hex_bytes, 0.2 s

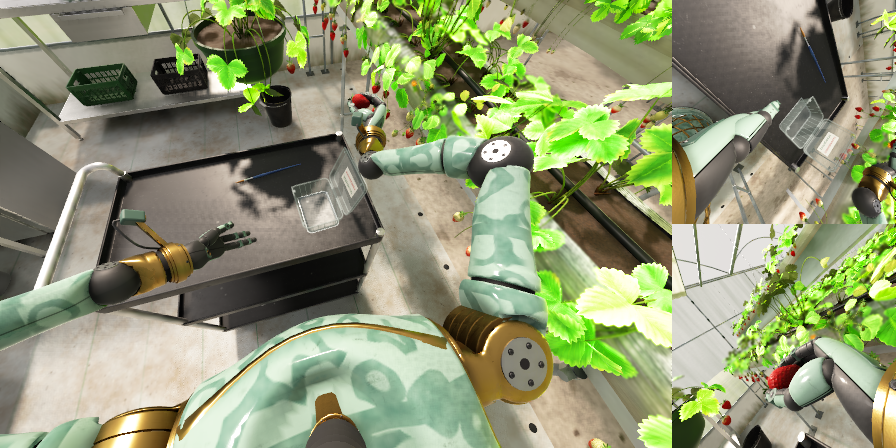R 53 328 523, -57 5 82, 82 -5 57, 23, tips 12 22 105, 18 56 105, 4 57 105. L -169 384 206, 87 -4 49, 14 -94 -32, 25, tips 47 -87 62, 22 -121 81, 4 -129 86. Camera 1432, 0 87 49, 100 0 0

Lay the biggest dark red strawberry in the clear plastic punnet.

74E6927C987F63E839E638008008008008008008008008008008017FB800800800ADE800800800800800800800800800
